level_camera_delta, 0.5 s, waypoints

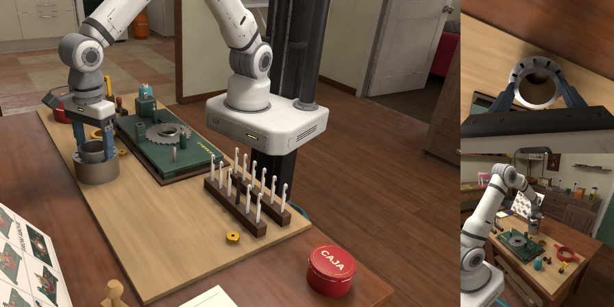R -295 445 778, 0 100 -1, -89 0 46, 76. Camera 527, 3 49 87, 100 -5 0

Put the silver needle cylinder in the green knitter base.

R525411529500531500490
